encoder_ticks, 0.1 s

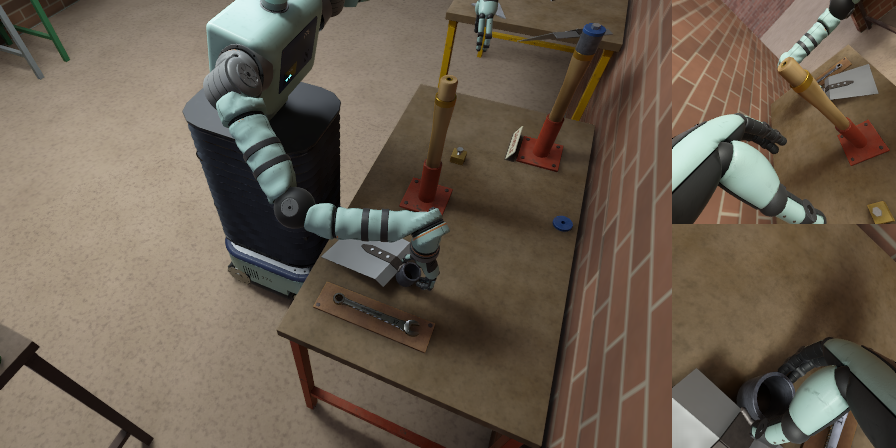R joints 54 40 -26 65 84 -111 70, 575 -297 719, -54 16 -82, 79 -23 -57, 53, tips 13 7 104, 18 71 105, 3 73 105. L joints 82 67 -33 93 138 -103 10, 539 199 1067, 1 0 -100, -34 94 0, 75, tips 13 5 105, 18 -83 105, 3 -83 106. Torso joints 172. Base. Camera 680 -907 1657, -28 56 -78, 91 42 -3
2661,2498,1753,2789,3007,785,2843,53,13,7,104,18,71,105,3,73,105,2977,2807,1668,3104,3623,875,2156,75,13,5,105,18,-83,105,3,-83,106,172,0,0,2048

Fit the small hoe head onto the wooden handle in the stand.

2647,2494,1751,2792,2994,803,2836,33,13,12,104,18,65,105,3,68,105,2977,2807,1668,3105,3623,875,2156,75,13,5,105,18,-83,105,3,-83,106,172,0,0,2048
